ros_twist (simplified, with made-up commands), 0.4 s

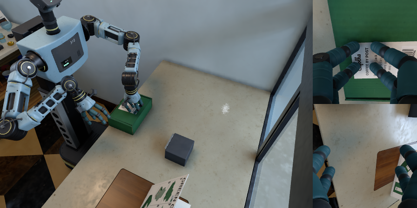R 424 -205 175, 51 1 -86, 86 2 51, 100, tips 19 -58 131, 19 58 131, -19 58 131, -19 -58 131. L 497 -6 92, 3 0 -100, -100 -2 -3, 15, tips 18 15 131, 19 -15 131, -19 -15 131, -19 15 131. Base. Camera 985 -688 1024, -31 61 -73, 89 46 0

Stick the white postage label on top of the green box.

right_twist: {linear: {x: 0.003, y: 0.000, z: -0.001}, angular: {x: 0.00, y: 0.00, z: 0.00}}
right_gripper: {position: 0.099}
right_thumb: {thumb_x: 0.000, thumb_y: 0.000, thumb_z: 0.000}
right_index: {index_x: 0.000, index_y: 0.000, index_z: 0.000}
right_middle: {middle_x: 0.000, middle_y: 0.000, middle_z: 0.000}
right_ring: {ring_x: 0.000, ring_y: 0.000, ring_z: 0.000}
left_twist: {linear: {x: -0.043, y: -0.002, z: 0.036}, angular: {x: 0.00, y: 0.00, z: 0.00}}
left_gripper: {position: 0.016}
left_thumb: {thumb_x: 0.000, thumb_y: 0.000, thumb_z: 0.000}
left_index: {index_x: 0.000, index_y: 0.000, index_z: 0.000}
left_middle: {middle_x: 0.000, middle_y: 0.000, middle_z: 0.000}
left_ring: {ring_x: 0.000, ring_y: 0.000, ring_z: 0.000}
cmd_vel: {linear: {x: 0.000, y: 0.000}, angular: {z: 0.000}}
